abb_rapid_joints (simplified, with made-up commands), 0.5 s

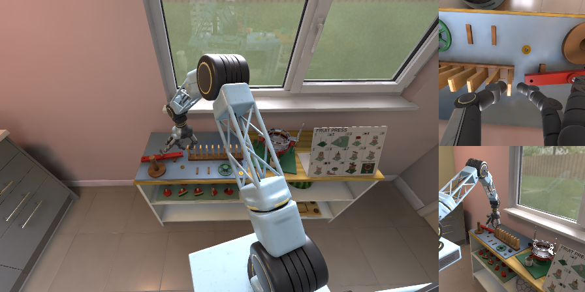R joints -4 50 14 87 -18 47 -49, 794 160 119, -2 -5 -100, 26 97 -5, 20, tips 0 -23 176, 30 123 159, 0 20 178, -30 125 157. Torso joints 507. Camera 17 181 918, 66 -19 -72, -28 -96 0
MoveAbsJ [-4.1,50.3,13.8,86.6,-17.8,46.8,-49.4], v10, fine, tool0;
g_MoveTo 19.9;
Set_thumb [0.0,-22.9,175.6];
Set_index [30.3,123.0,158.6];
Set_middle [0.0,20.3,178.0];
Set_ring [-30.3,124.8,156.7];
Set_torso [506.5];

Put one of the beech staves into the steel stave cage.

g_MoveTo 10.4;
Set_thumb [0.0,-18.9,175.6];
Set_index [30.3,125.6,156.0];
Set_middle [0.0,15.3,178.0];
Set_ring [-30.3,124.5,156.2];
